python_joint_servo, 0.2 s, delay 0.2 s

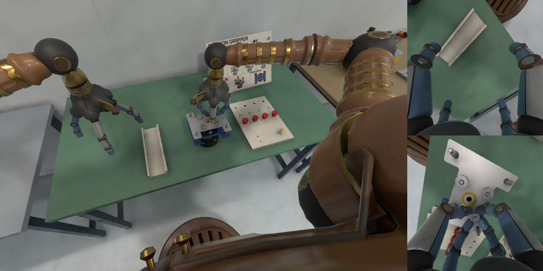R joints 58 90 -99 119 85 -82 86, 588 -254 160, 0 0 -100, 92 -40 0, 23, tips 0 -22 178, 20 -5 177, 4 20 177, -23 4 178. L joints 48 89 -87 118 -90 92 -113, 593 168 245, 0 0 -100, -100 6 0, 195, tips 0 110 179, 110 0 179, 0 -110 179, -109 0 179. Torso joints 358. Camera 104 -25 770, 52 -20 -83, -35 -94 0
right.servo_j([1.004, 1.563, -1.733, 2.085, 1.476, -1.429, 1.501])
right.gripper.move(0.023)
right.move_thumb(0.000, -0.022, 0.178)
right.move_index(0.020, -0.005, 0.177)
right.move_middle(0.004, 0.020, 0.177)
right.move_ring(-0.023, 0.004, 0.178)
left.servo_j([0.832, 1.557, -1.527, 2.066, -1.566, 1.614, -1.964])
left.gripper.move(0.195)
left.move_thumb(0.000, 0.110, 0.179)
left.move_index(0.110, 0.000, 0.179)
left.move_middle(0.000, -0.110, 0.179)
left.move_ring(-0.109, 0.000, 0.179)
torso.move(0.358)

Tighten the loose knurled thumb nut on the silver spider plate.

right.servo_j([1.006, 1.566, -1.726, 2.087, 1.484, -1.434, 1.505])
right.gripper.move(0.027)
right.move_thumb(0.000, -0.024, 0.178)
right.move_index(0.021, -0.003, 0.177)
right.move_middle(0.002, 0.022, 0.177)
right.move_ring(-0.025, 0.003, 0.178)
left.move_thumb(0.000, 0.109, 0.179)
left.move_index(0.109, 0.000, 0.179)
left.move_ring(-0.109, 0.000, 0.180)
